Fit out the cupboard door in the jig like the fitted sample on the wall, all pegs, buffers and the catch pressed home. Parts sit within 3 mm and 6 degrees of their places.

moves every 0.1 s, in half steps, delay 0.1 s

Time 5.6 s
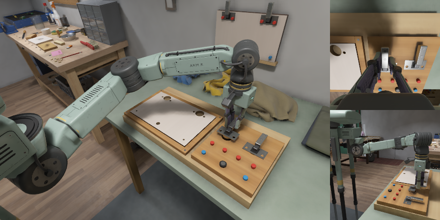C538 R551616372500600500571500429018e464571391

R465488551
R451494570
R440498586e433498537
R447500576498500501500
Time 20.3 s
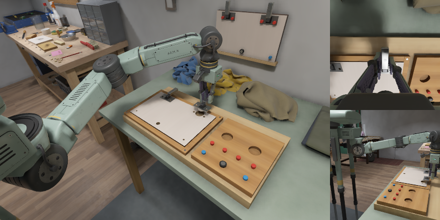C538 R535617410500600500571500430017e446573401

R495512493498500501500
R500514500
R500518500
R500518500
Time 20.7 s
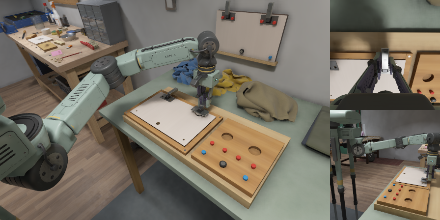C538 R532621408500600500571500430017e443574402

R500514500
R500508500
hold
hold
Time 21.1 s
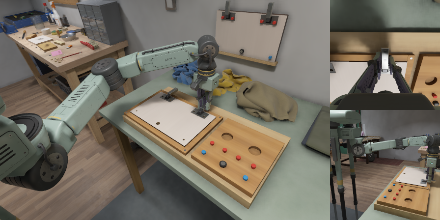C538 R532623408500600500571500430017e443576403

R500502500500500500511
hold
hold
hold
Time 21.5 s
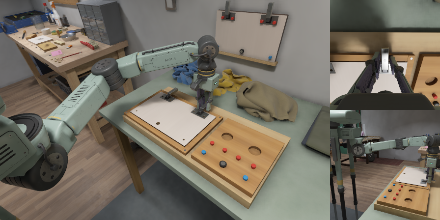C538 R532624408500600500571500430025e443576403

R500490500
R500474500e503480497
R501460491500504500497e504470494
R500454474500512500500
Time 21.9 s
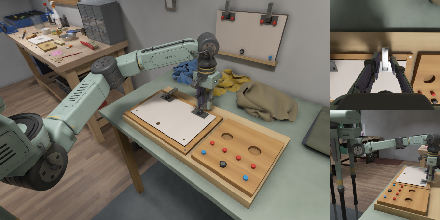C538 R532620408500600500571500430028e443575402

R499462451500522500500
R498474427500532500500
R496488406500542500500
R495494394500548500500e509496496
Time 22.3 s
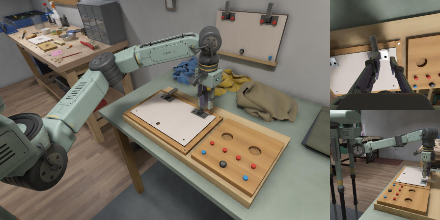C538 R532613396500600500557500418025e444571401

R495500385499552503500e518498492
R496500380498554501500e526500489
R496504387498552501500e528502488
R497506408498542501500
